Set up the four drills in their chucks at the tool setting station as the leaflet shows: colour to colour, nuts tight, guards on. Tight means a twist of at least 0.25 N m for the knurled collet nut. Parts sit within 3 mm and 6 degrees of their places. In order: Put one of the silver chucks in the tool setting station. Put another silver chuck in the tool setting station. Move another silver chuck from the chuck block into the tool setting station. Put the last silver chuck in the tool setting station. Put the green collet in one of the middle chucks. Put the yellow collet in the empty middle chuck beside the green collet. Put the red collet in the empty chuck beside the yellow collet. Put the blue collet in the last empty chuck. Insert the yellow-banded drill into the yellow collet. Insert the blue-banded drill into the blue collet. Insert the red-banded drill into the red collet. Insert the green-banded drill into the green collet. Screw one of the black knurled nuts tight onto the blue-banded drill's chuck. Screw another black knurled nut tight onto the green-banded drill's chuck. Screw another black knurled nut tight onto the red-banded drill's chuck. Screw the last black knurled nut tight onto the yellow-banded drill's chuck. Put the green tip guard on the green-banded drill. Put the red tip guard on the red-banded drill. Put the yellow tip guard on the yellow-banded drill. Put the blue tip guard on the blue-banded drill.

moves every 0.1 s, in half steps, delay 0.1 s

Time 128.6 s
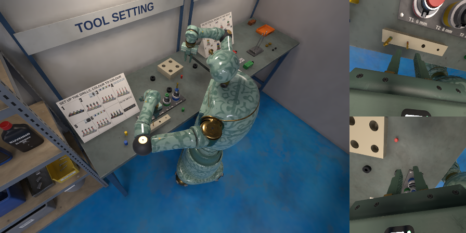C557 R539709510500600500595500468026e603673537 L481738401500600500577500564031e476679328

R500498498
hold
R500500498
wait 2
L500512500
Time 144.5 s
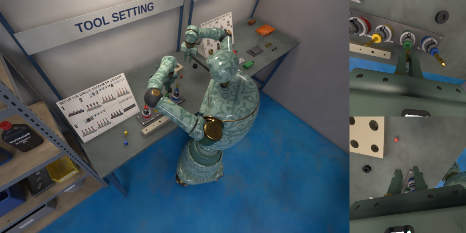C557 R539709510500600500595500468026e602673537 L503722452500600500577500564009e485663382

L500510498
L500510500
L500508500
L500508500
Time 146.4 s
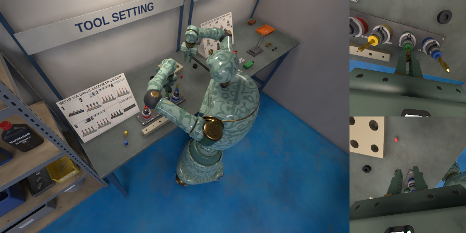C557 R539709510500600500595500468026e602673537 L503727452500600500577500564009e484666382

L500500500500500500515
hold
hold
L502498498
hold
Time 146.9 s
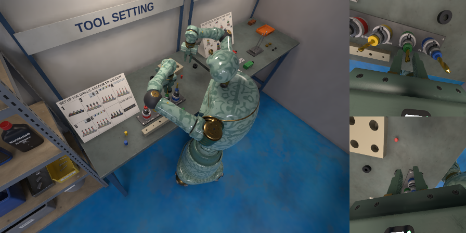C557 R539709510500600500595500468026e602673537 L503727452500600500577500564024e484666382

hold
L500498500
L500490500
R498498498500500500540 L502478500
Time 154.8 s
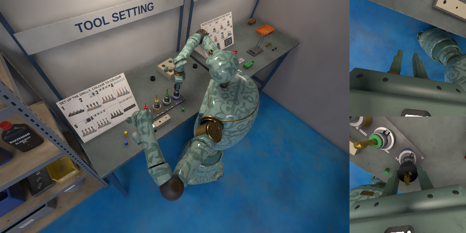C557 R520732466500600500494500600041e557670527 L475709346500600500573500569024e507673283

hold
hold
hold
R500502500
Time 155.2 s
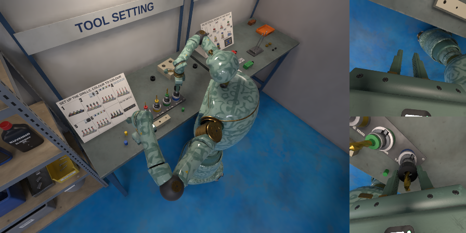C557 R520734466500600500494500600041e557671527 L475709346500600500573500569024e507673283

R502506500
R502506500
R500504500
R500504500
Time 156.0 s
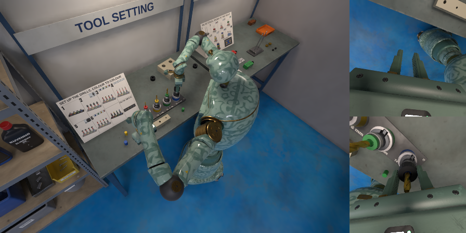C557 R521736466500600500494500600041e557672527 L475709346500600500573500569024e507673283

R500502500
R502504500
R502504500
hold
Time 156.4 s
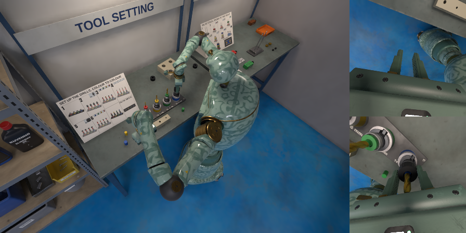C557 R520737466500600500494500600041e557673527 L475709346500600500573500569024e507673283

R500502500
R500504500
R500506500
R500498500
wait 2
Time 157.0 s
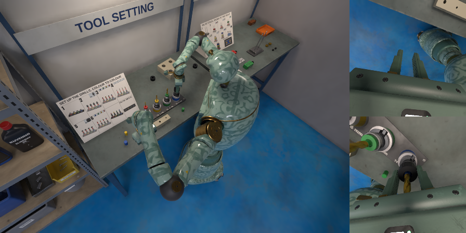C557 R520738466500600500494500600041e557673527 L476709346500600500573500569024e507673283

hold
hold
hold
R502500500500548502500
R502500500500598502500
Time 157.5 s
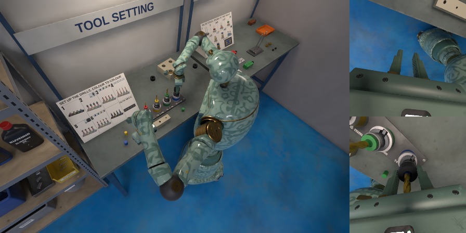C557 R520738466500600500499500600041e557673527 L475709346500600500573500569024e507673283

R500500500500614500500
R500500500500616500500
R502500500500616502500
R502500500498616502500
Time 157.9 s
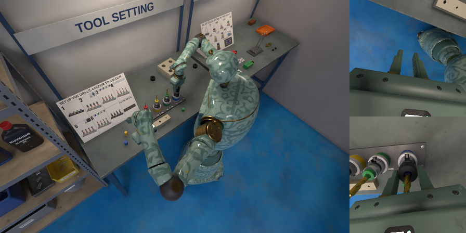C557 R520738466500600500576500565041e557678528 L475709346500600500573500569024e507673283

R502500498498616500500
R502500498498616500500
R502500498498616502500
R502500500500616502500
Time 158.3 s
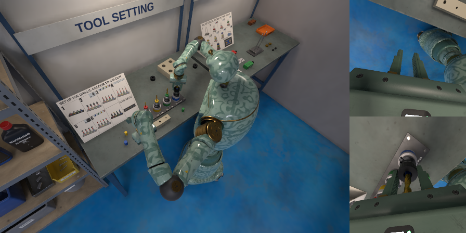C557 R520738466500600500598500482041e557683528 L475709346500600500573500569024e507673283

R502500500500614500500
R502500500498614500500
R502500500498616502500e501536496
R502500498500616502500
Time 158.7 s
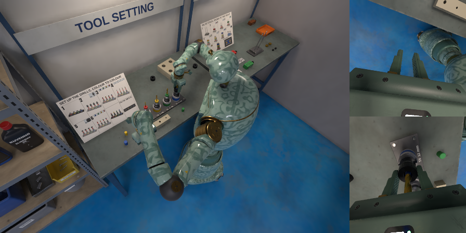C557 R521738466499600500549500413041e557689528 L475709346500600500573500569024e507673283

R502500498500616500500
R502500498498616500500
R502500500498616500500
R502500500498616500500
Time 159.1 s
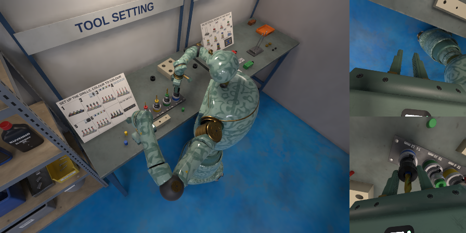C557 R521738466499600501463500407041e556696527 L475709346500600500573500569024e507673283

R502500498500616500500e497514496
R502500498500614500500e498504498
R502500500500614500500e500504500
R502500500498612500500e502500502
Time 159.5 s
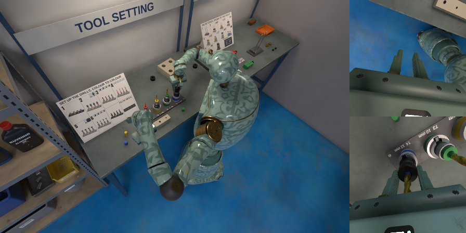C557 R520738466500600501405500470041e556700526 L475709346500600500573500569024e507673283

R502500500500590500500
R502500500500560500514e500502498
R502500500500532500511
hold
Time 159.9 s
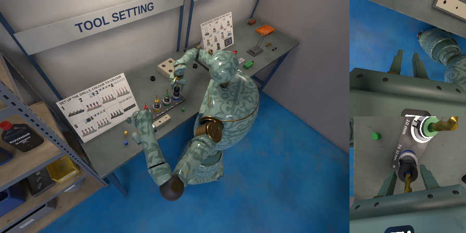C557 R521738466500600500404500528052e556700526 L475709346500600500573500569024e507673283

hold
hold
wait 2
R500498500500450500500
R500498500500402500500
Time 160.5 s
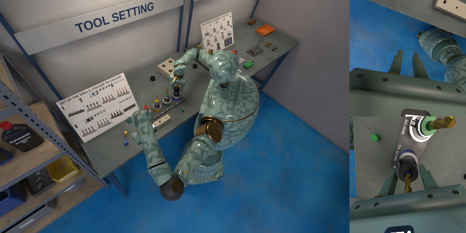C557 R521738466500600500405500530052e556700526 L475709346500600500573500569024e507673283

R500500500500386500500
R500500500500384500500
R500498502500384500500
R500498500500384500500
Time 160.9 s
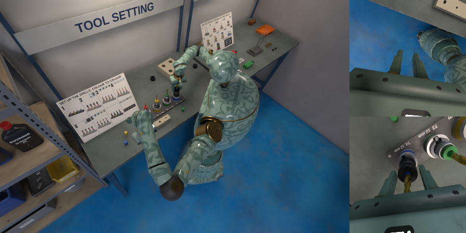C557 R520738466500600500413500451052e556693527 L475709346500600500573500569024e507673283

R502498500500384500500
R502498500500384500500
R500498500500384500500
R500500500500384500500
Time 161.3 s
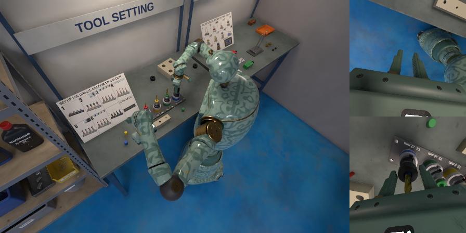C557 R521738466500600500483500401052e557686528 L475709346500600500573500569024e507673283

R500500500500384500500
R502498502500384500500
R500498502500384500500
R500498500500384500500
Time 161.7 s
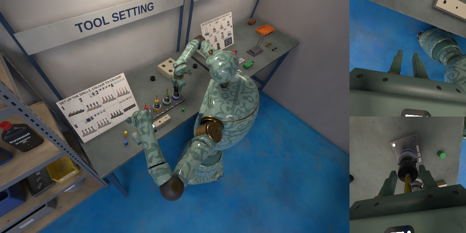C557 R521738466500600500566500425052e557681528 L475709346500600500573500569024e507673283

R502500500500384500500
R502500500500384500500
R500498500502384500500
R500498500502384500500
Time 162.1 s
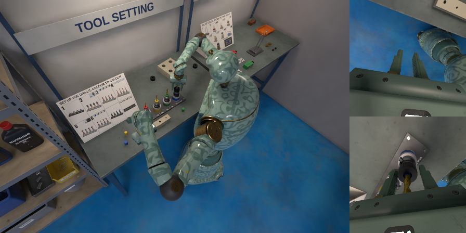C557 R521738466499600500600501504052e557675528 L475709346500600500573500569024e507673283

R500498500500384500500
R500498500500384500500
R502500502502384500500
R502500500502390498500
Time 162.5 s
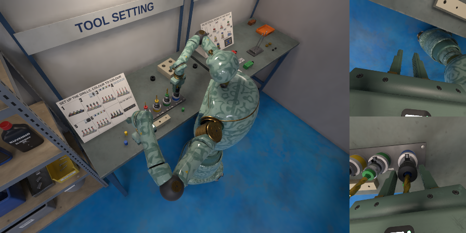C557 R520738466499600500560501580052e557670527 L475709346500600500573500569024e507673283

R500498500502412498500
R500498500500438500500
R500500500500468500500
R502500500500490500460
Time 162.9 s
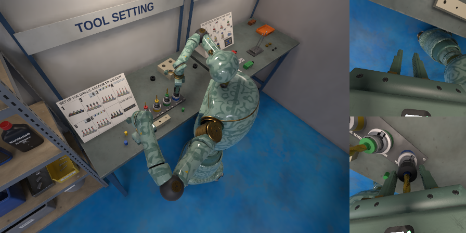C557 R520738466500600500496500600052e557667526 L475709346500600500573500569024e507673283

R502498500500500500460
R500498502500502500490
R500498502500500500490
R502498500500500500490
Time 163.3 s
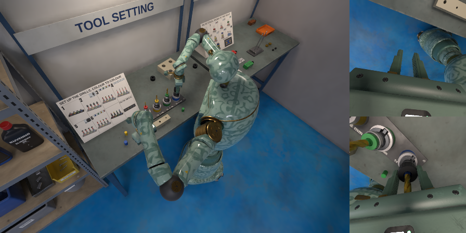C557 R520738466500600500492500600041e557667526 L475709346500600500573500569024e507673283

hold
hold
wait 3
R502498502
hold
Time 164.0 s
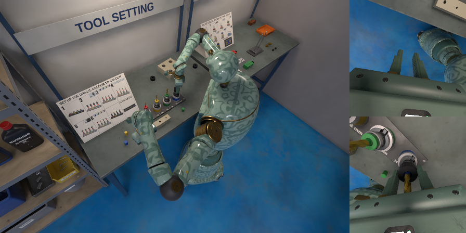C557 R520738466500600500492500600041e557667526 L475709346500600500573500569024e507673283

hold
R502498502500550500500
R502498502500600500500
R502498502500616500500
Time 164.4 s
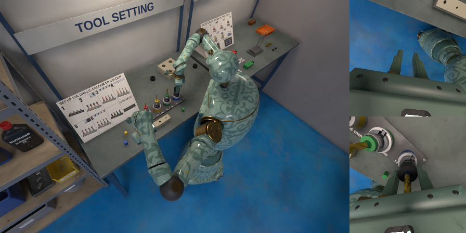C557 R521738466500600500506500600041e557668526 L475709346500600500573500569024e507673283

R502498500500618500500
R502498500498618500500
R502498500498616502500
R502498500498616502500
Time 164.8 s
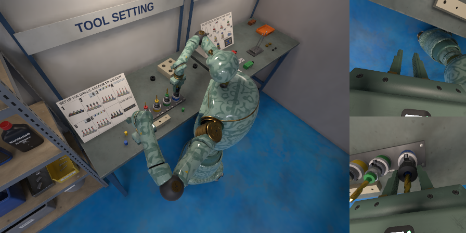C557 R521738466500600500582500558041e557672527 L475709346500600500573500569024e507673283

R502498500500616500500
R502498500500616500500
R502498500500616500500
R502498500498618502500
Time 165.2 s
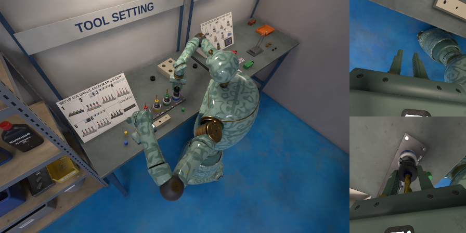C557 R521738466500600500596500473041e557677528 L475709346500600500573500569024e507673283

R502498500498618502500
R502498500500616500500
R502498500500616500500
R502498500500616500500
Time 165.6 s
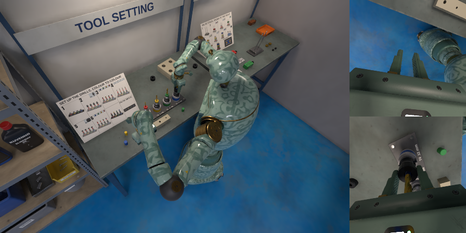C557 R521738466499600500539500408041e557683528 L475709346500600500573500569024e507673283

R502498502500616500500
R502498502500616500500
R502498500500616500500
R502498500500616500500
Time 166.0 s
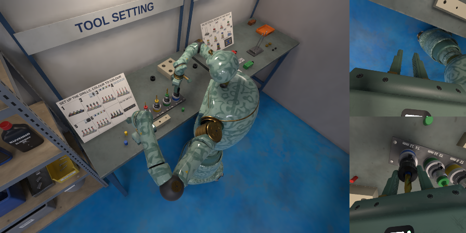C557 R521738466499600500453499411041e557689528 L475709346500600500573500569024e507673283

R502498500500616500500
R502498500500616498500
R504498499500612498500
R504498499500590500500
